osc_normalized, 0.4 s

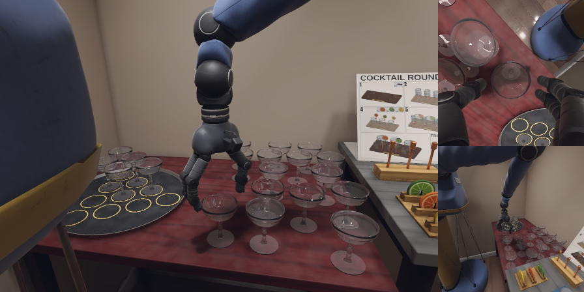R 515 -193 135, 0 0 -100, -66 75 -1, 100, tips 0 -61 177, 15 61 178, -15 61 178. Camera -13 -315 446, 92 20 -34, 21 -98 -3

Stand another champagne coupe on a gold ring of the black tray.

[-0.002, -0.013, -0.162, 0.000, 0.000, 0.000, -0.17, 0.000, -0.015, 0.000, 0.000, -0.027, 0.000, 0.000, -0.027, 0.000]
